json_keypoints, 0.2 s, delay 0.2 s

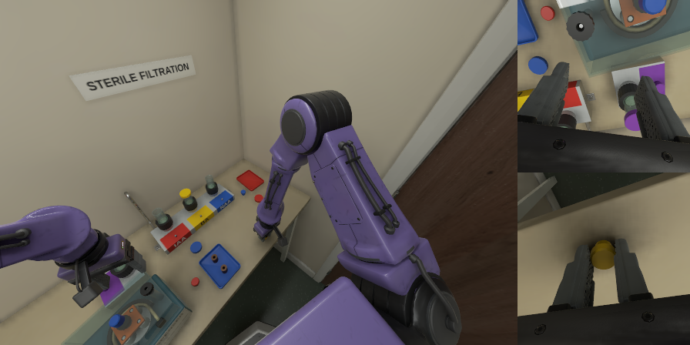R 401 -230 24, 10 3 -100, -21 98 1, 25. L 402 175 231, 0 0 -100, 5 100 0, 68. Base. Camera 121 -41 696, 63 -36 -69, -50 -87 0
{"right": {"points": [389.8, -233.2, 143.6, 405.9, -251.9, 24.0, 396.6, -208.3, 24.3]}, "left": {"points": [402.5, 175.4, 350.9, 404.7, 219.3, 230.9, 400.0, 131.6, 230.8]}, "base": [0.0, 0.0, 0.000]}

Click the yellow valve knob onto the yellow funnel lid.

{"right": {"points": [392.9, -230.2, 154.4, 408.0, -244.2, 34.9, 400.8, -210.1, 35.1]}, "left": {"points": [402.8, 175.3, 350.7, 405.0, 219.3, 230.8, 400.2, 131.6, 230.7]}, "base": [-0.1, 0.0, 0.000]}
